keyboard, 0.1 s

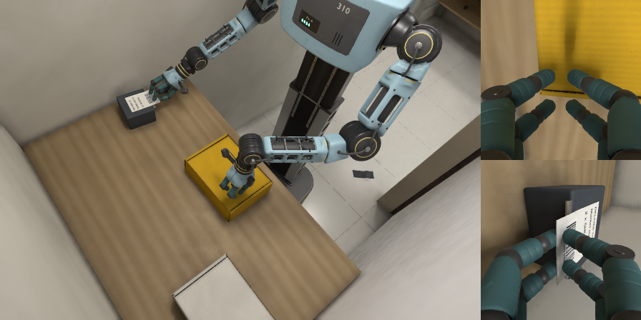R -210 1050 881, -71 57 -41, -50 -82 -29, 0, tips 18 -6 131, 19 9 131, -19 9 130, -19 -8 130. L 100 983 460, -10 99 -9, 75 14 64, 11, tips 18 14 131, 19 -13 131, -19 -14 131, -19 13 131. Base. Camera 1129, 11 86 50, 99 -12 0

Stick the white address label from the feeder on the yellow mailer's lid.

R> thumb 0 3 -2 index 0 -4 -3 middle 0 -4 -3 ring 0 4 -3
